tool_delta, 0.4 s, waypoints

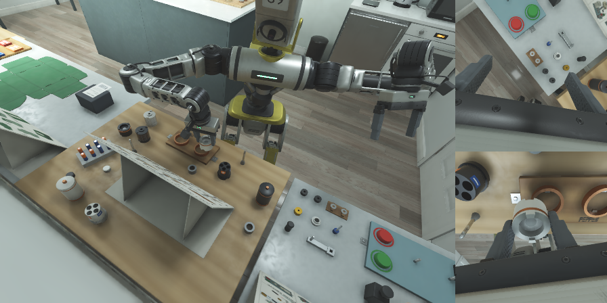R -39 601 574, 12 98 14, -95 7 32, 51. L 504 400 445, 8 88 -47, -98 0 -18, 110. Base. Camera 704, 5 75 66, 100 -7 0

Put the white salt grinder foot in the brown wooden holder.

R490532531501499505492 L500500500500500500500
